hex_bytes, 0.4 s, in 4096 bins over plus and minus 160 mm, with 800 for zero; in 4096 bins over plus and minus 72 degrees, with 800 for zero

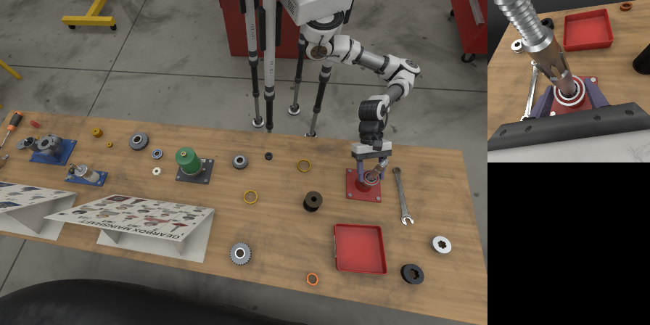R 350 830 311, 8 67 -74, -100 1 -10, 58. Base. Camera 1715, -9 90 42, 99 10 0

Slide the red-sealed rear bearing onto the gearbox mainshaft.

7DC80281F800800800911800800800
